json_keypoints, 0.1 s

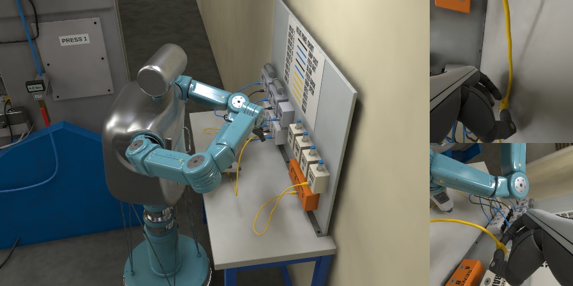R 464 -49 320, 42 12 -90, -26 97 0, 2, tips 17 34 106, 18 58 108, 6 45 62. L 317 99 7, -20 58 -79, -95 -32 0, 12, tips 17 -28 106, 17 -66 108, 7 -44 74. Base. Camera 456 -1292 1245, -11 79 -61, 99 12 -2
{"right": {"points": [413.6, -62.4, 427.9, 467.1, -59.4, 319.9, 461.3, -37.7, 320.0], "thumb": [17.4, 34.2, 105.9], "index": [18.4, 57.7, 107.5], "middle": [6.4, 45.5, 61.8]}, "left": {"points": [340.4, 29.3, 101.6, 301.8, 93.7, 6.6, 332.1, 103.8, 6.5], "thumb": [17.4, -28.0, 106.3], "index": [17.4, -66.0, 107.7], "middle": [6.5, -43.7, 73.7]}, "base": [0.0, 0.0, 0.000]}

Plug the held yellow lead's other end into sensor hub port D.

{"right": {"points": [413.5, -62.2, 428.1, 466.7, -58.3, 320.1, 461.4, -38.4, 320.2], "thumb": [18.2, 40.2, 103.4], "index": [19.6, 49.8, 102.6], "middle": [6.4, 45.5, 61.7]}, "left": {"points": [339.2, 29.4, 94.5, 300.8, 93.5, -0.8, 331.2, 103.7, -0.8], "thumb": [17.4, -27.9, 105.6], "index": [17.3, -65.3, 107.3], "middle": [6.5, -43.7, 73.5]}, "base": [0.0, 0.1, 0.000]}
